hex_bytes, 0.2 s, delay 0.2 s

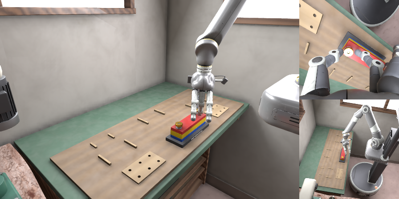R 230 411 836, 0 100 0, -19 0 -98, 33, tips 0 -30 175, 30 124 157, 0 27 178, -30 125 157. Base. Camera 516, 0 40 92, 100 0 0

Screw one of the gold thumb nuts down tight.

8008008008008007EAD848007E68018008008008007D7800800800800800800800
